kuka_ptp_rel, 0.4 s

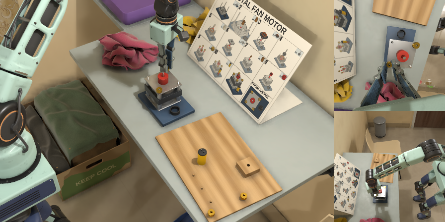R joints -25 49 -18 78 17 55 75, 607 141 121, 0 0 -100, -95 -31 -1, 17. Torso joints 410. Base. Camera -60 -761 1092, 41 55 -73, 80 -59 0

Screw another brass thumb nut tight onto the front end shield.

PTP_REL {A1 -6.44, A2 2.20, A3 -10.83, A4 0.19, A5 10.18, A6 2.10, A7 44.65}
GRIP(0.0)
